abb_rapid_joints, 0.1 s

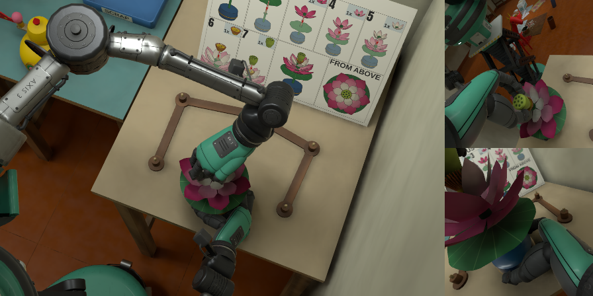R joints 42 4 -71 68 65 -18 39, 442 246 28, -28 80 -53, 94 33 0, 84, tips 16 -4 124, 24 96 126, 7 96 126, -10 43 56, -22 42 51. L joints 105 47 -109 79 127 -105 -130, 439 254 209, 0 0 -100, 95 30 0, 28, tips 15 -25 124, 25 -68 125, 6 -68 126, -11 -43 56, -22 -42 51. Torso joints 299. Base. Camera 378 -141 1343, 7 35 -93, 99 -17 1
T_ROB_R: MoveAbsJ [42.1,4.3,-70.9,67.6,65.5,-17.8,39.0], vmax, fine, tool0;
T_ROB_R: g_MoveTo 84.2;
T_ROB_R: Set_thumb [16.1,-3.6,124.2];
T_ROB_R: Set_index [24.1,95.6,125.5];
T_ROB_R: Set_middle [6.6,95.6,125.5];
T_ROB_R: Set_ring [-10.0,42.9,55.6];
T_ROB_R: Set_little [-22.0,41.7,50.5];
T_ROB_L: MoveAbsJ [104.7,46.5,-108.7,79.3,127.2,-105.2,-130.1], vmax, fine, tool0;
T_ROB_L: g_MoveTo 27.8;
T_ROB_L: Set_thumb [15.4,-25.5,124.4];
T_ROB_L: Set_index [24.7,-68.2,125.4];
T_ROB_L: Set_middle [6.3,-68.4,125.8];
T_ROB_L: Set_ring [-10.5,-43.0,55.9];
T_ROB_L: Set_little [-22.2,-42.1,50.7];
Set_torso [299.3];
Set_base [0.0,0.0,0.0];

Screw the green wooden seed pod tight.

T_ROB_R: MoveAbsJ [42.0,4.4,-70.9,67.5,65.4,-17.7,38.8], vmax, fine, tool0;
T_ROB_R: g_MoveTo 69.0;
T_ROB_R: Set_thumb [13.3,19.6,125.2];
T_ROB_R: Set_index [22.4,83.8,126.5];
T_ROB_R: Set_middle [6.9,84.5,125.3];
T_ROB_R: Set_ring [-10.3,42.3,55.9];
T_ROB_R: Set_little [-21.5,41.3,50.8];
T_ROB_L: MoveAbsJ [105.7,53.1,-109.3,82.5,132.5,-95.2,-112.5], vmax, fine, tool0;
T_ROB_L: g_MoveTo 31.9;
T_ROB_L: Set_thumb [15.4,-24.4,124.4];
T_ROB_L: Set_index [24.6,-70.3,125.4];
T_ROB_L: Set_middle [6.3,-70.9,125.8];
T_ROB_L: Set_ring [-10.8,-43.3,55.9];
T_ROB_L: Set_little [-21.5,-41.3,51.4];
Set_base [0.0,0.1,0.0];
